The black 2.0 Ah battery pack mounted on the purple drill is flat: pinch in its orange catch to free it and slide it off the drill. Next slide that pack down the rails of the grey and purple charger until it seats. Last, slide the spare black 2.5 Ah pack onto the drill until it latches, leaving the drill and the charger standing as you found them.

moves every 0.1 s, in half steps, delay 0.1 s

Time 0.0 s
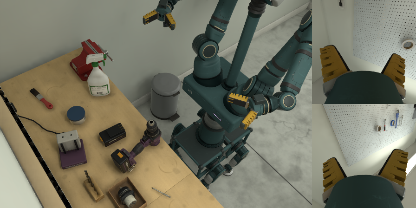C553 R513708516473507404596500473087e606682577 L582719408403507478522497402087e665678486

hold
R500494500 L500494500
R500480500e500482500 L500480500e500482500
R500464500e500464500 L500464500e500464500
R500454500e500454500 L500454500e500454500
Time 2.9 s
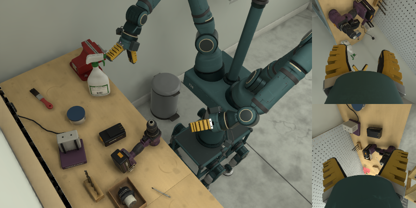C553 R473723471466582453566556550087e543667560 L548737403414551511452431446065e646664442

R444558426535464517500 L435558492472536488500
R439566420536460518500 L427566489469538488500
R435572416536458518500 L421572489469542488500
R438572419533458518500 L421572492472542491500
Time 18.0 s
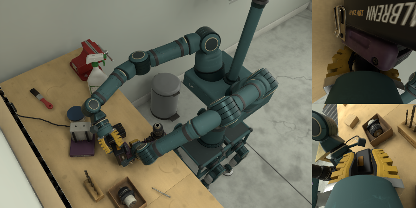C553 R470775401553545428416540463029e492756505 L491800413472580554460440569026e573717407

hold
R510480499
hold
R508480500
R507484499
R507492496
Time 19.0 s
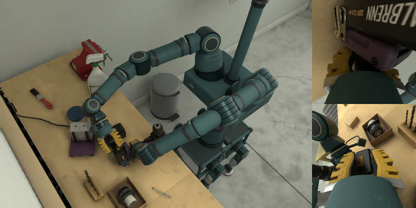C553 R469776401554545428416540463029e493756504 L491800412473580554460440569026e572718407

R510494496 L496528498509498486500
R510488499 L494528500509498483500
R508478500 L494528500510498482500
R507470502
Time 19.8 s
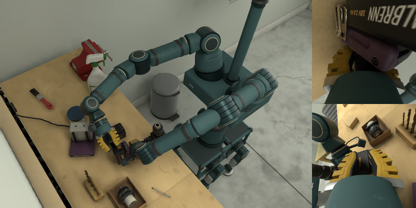C553 R467774402552545428416540464015e493755504 L490800413474580554460440570027e572717408

hold
R521480499499494496540
R521478499499494496540
R521478499499494496540
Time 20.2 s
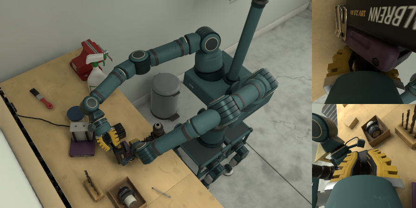C553 R467774402553545428416540463013e493755504 L490800413474580554461440570027e572717408

R520480498500496497540
R511488498500498497533
hold
hold
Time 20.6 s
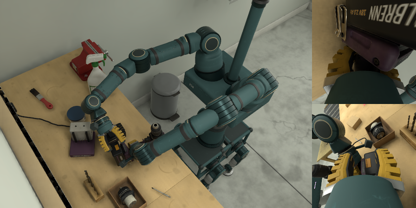C553 R470771402554544429417540462047e492754505 L489800412475581553457441569027e570719409

hold
hold
hold
hold
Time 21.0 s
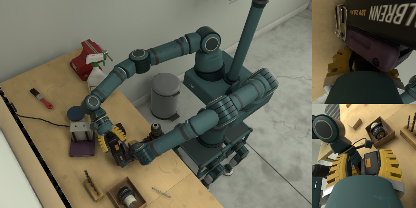C553 R470771402555544429417541461057e492754505 L489800412475581554457441569027e570719408

hold
hold
R497504497
hold
R497504497
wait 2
R485516492500504500500
R473528489499506499500
R479530492499506499500
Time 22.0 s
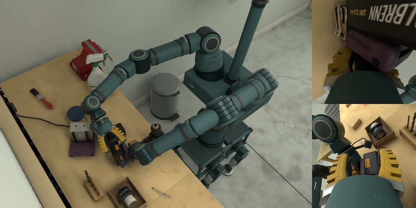C553 R469772401554544428417541462057e493754504 L489800412475581554457441569027e570719408

R492524497
R499516499
R497512497
R497508497
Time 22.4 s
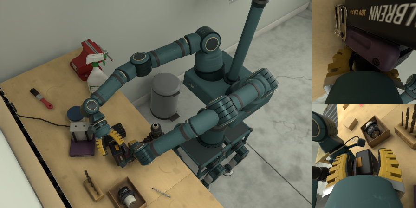C553 R467777400552543426416541464057e494757502 L489800412475581554457441569027e571719408

hold
R497502500500500500460
R496502498500500500460
R496502498500500500460
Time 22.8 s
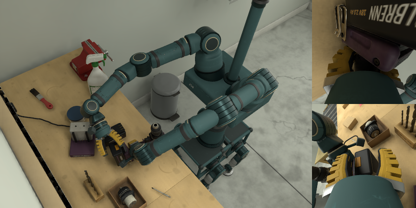C553 R467777400552543426416541464057e494757502 L489800412475581554457441569027e571719408

hold
R497502497500500500460
R494508497501500501490
R499510496501500501490
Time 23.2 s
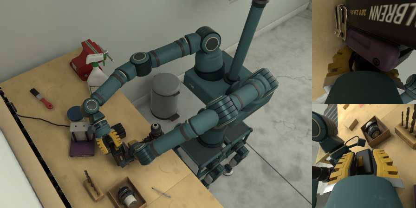C553 R467776401553543426416541464031e494757502 L489800412475581554457441568027e571719408

R499510496501500501490
R499510496500500503490
R497510497499500501490
R497510497500500500490
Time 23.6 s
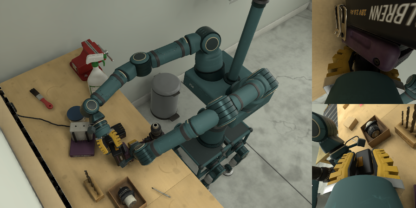C553 R467776401553543427416541464033e494757502 L489800412475581554457441568027e571719408

R499510496501498501490
R499510496501500501490
R499510496500500503490
R499510496500500503490
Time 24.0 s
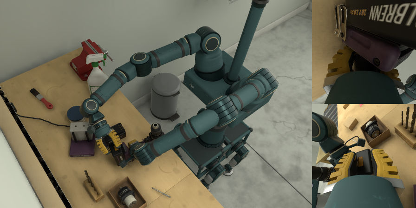C553 R467776401553543427416542464030e494757502 L489800412475580554457441568027e571719408

R499510496501500501490
R499510496500500500490
R499510496500500500490
R499510496500500500490
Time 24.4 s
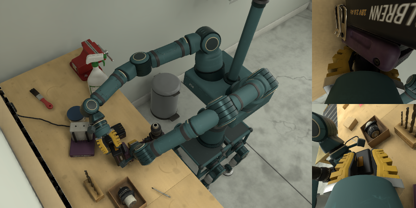C553 R467776401552543426416541464030e494757502 L489800412475580554457441568027e571719408

hold
hold
hold
hold
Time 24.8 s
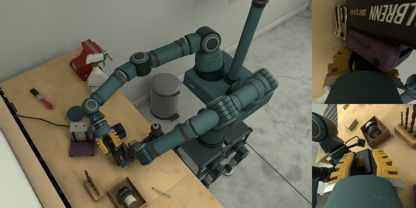C553 R467776401552543426416541464029e494757503 L489800412475580554457441568027e571719408

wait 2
R499502499
R500496503
R498488504
R498482504
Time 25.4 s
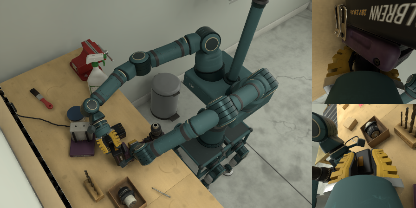C553 R467776401552543426416541465029e493757504 L489800412475580554457441568027e571719408

R498480504500498500490
hold
R500488503
hold
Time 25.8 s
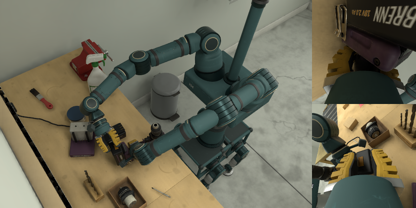C553 R467775401552544427416541465028e493755504 L489800412475580554458441569027e571719408

hold
hold
hold
R500498500 L504518502507498493500
R500502497 L503508500506498500500
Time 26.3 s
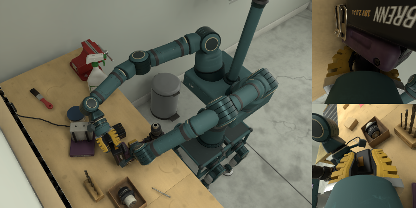C553 R467775402552543427416541464027e493756504 L489800412475580554458441569027e571719408

R500504497 L501500499503498506500
R499506499500500500537 L500500500500498508515
R497504500 L499500501497498508500
hold
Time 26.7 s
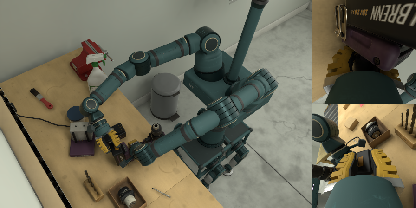C553 R467775401553543427417542464027e493756503 L489800412473579554459439568027e572718408

hold
hold
L503502497
R500498500 L501500499500500503508
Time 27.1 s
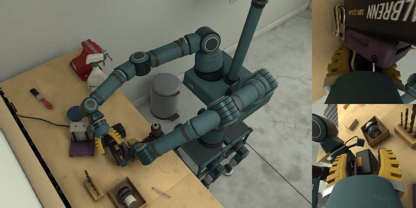C553 R467776401553543427416541464057e493756503 L489800412472579554460439568047e572718407

R497484500 L503494497
R494470497501502501500 L506484489499498501507
R492466491515510505500e503470492 L511464479
R492470491531520507500 L520448465
